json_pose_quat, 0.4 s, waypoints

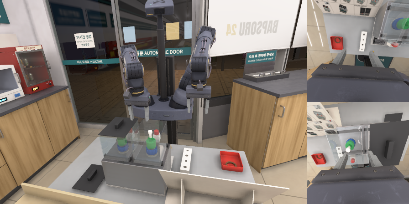R 567 13 1099, 0 0 -100, 0 -100 0, 64. L 456 276 1101, 0 -1 -100, -1 -100 1, 72. Base. Camera 1234 289 1460, -89 -27 -37, -26 96 -7
{"right": {"position": [0.567, 0.013, 1.099], "rotation": [0.001, 1.000, 0.001, 0.000], "gripper": 0.064}, "left": {"position": [0.456, 0.276, 1.101], "rotation": [0.003, 1.000, -0.004, 0.001], "gripper": 0.072}, "base": [0.000, 0.000, 0.000]}

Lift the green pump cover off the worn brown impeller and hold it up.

{"right": {"position": [0.559, 0.058, 1.058], "rotation": [-0.001, 1.000, 0.002, 0.001]}}
